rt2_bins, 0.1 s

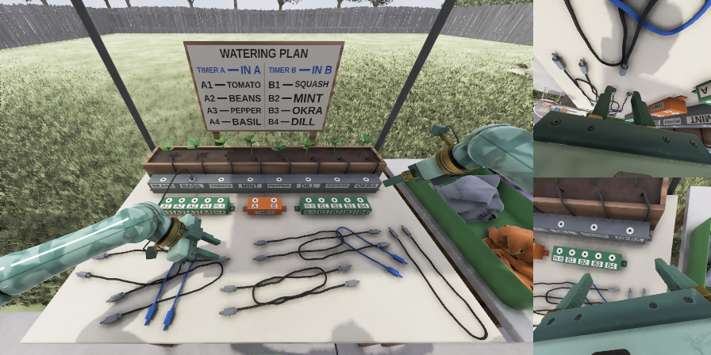R 557 -420 200, 48 15 -87, 34 -94 2, 110. L 394 149 70, 6 -62 -78, 99 10 0, 34. Base. Head 0 43. Camera 159 0 573, 73 0 -68, 0 -100 0

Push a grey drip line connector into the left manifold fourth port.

0 128 128 128 128 128 128 0 128 128 128 128 127 128 177 128 128 128 128 128
